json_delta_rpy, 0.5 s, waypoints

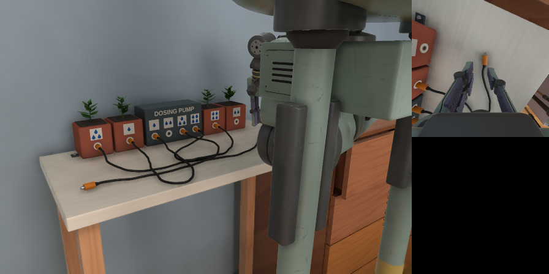R 629 -292 64, 11 -14 -98, -93 -37 -5, 29. Base. Camera -136 432 315, 80 -52 -28, -55 -84 -1

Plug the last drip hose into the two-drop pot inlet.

{"arm": {"position": {"x": -5.3, "y": -8.8, "z": -7.8}, "rotation": {"roll": 1.4, "pitch": 3.4, "yaw": -3.4}}, "base": {"forward": 0.2, "left": 0.0, "turn_left": 0.0}}
